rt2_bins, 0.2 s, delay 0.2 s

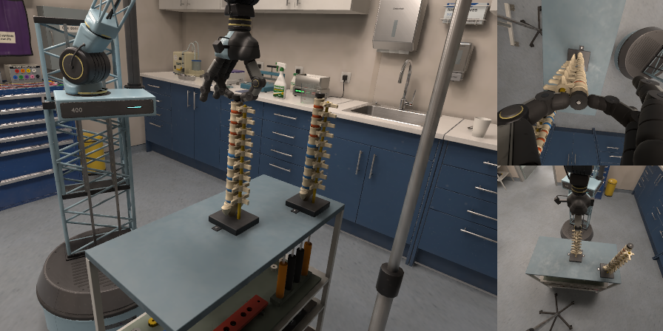R 706 310 391, 0 0 -100, -91 -42 0, 25, tips 0 -27 158, 30 95 176, 0 21 160, -30 98 176. Camera 1521 -140 557, -79 49 -36, 50 86 6

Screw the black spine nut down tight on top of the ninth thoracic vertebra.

0 128 127 128 128 128 132 211 128 127 128 128 128 128 128 129 128 128 128 128
